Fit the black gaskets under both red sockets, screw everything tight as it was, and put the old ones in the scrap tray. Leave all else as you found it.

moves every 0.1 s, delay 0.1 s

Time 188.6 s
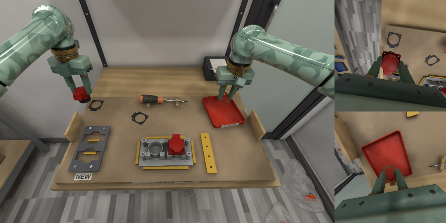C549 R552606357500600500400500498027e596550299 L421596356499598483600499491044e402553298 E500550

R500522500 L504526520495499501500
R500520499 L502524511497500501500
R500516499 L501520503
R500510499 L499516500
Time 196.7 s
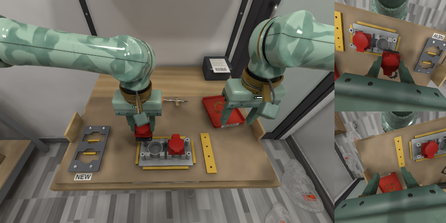C549 R543583314500600500400500498059e611532289 L481593312499600496400499498044e411524303 E500550

L517512485
L511507491
hold
L500499499
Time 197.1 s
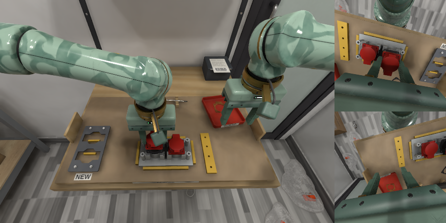C549 R543583314500600500400500498059e611532289 L488598306499600495400499498044e418526305 E500550

hold
hold
L499501500501500500500
L498502500502500500500
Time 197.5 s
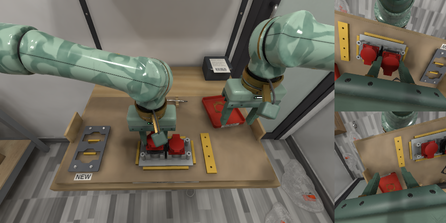C549 R543583314500600500400500498059e611532289 L488598306500600496400500498044e418526305 E500550

L498502499
L500502499
L500504499
L500505500
